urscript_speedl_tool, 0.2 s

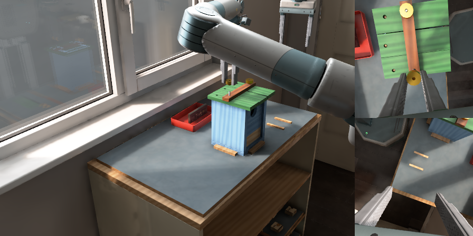R 454 453 1522, 0 100 0, -88 0 47, 90. L 165 511 1282, 0 100 0, 78 0 -63, 29. Base. Camera 816, -2 45 89, 100 4 0

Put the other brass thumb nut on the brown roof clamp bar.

speedl(in_tool([0.000, 0.000, 0.000, 0.00, 0.00, 0.00]), a=5) # right
rq_move(75) # right
speedl(in_tool([0.001, -0.002, 0.071, 0.00, 0.00, 0.00]), a=5) # left
rq_move(220) # left
set_base([0.000, 0.000, 0.00])
